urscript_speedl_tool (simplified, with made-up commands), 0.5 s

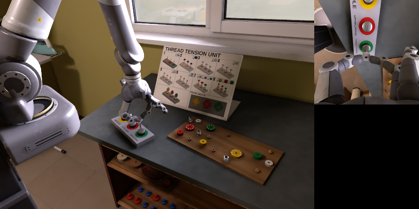R -121 543 805, 1 100 0, 82 0 57, 15, tips 0 -22 158, 30 111 168, 0 17 160, -30 110 168. Camera 1406, -5 51 86, 100 9 0

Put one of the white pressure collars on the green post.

speedl(in_tool([-0.001, 0.000, 0.014, 0.00, 0.00, 0.00]), a=5)
rq_move(254)
set_thumb([0.000, 0.000, 0.000])
set_index([0.000, 0.000, 0.000])
set_middle([0.000, 0.000, 0.000])
set_ring([0.000, 0.000, 0.000])
